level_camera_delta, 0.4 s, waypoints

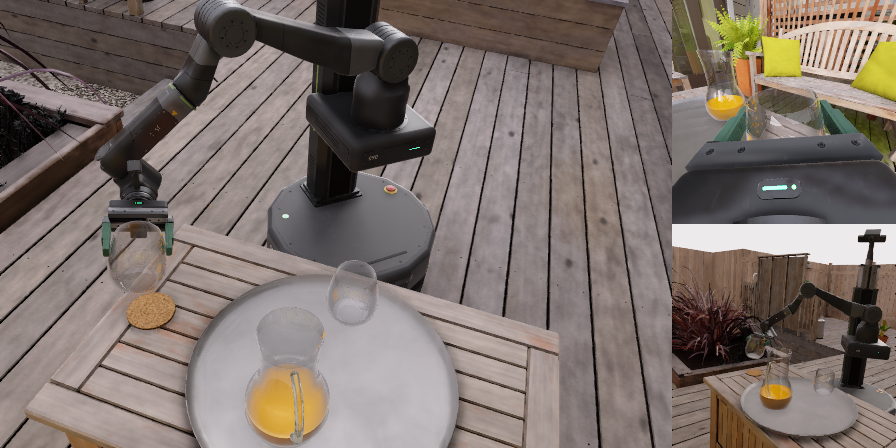R -314 717 728, 26 0 -97, -96 -15 -26, 100. Camera 1362, 5 65 76, 100 -8 0

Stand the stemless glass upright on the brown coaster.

R497571505504501485490
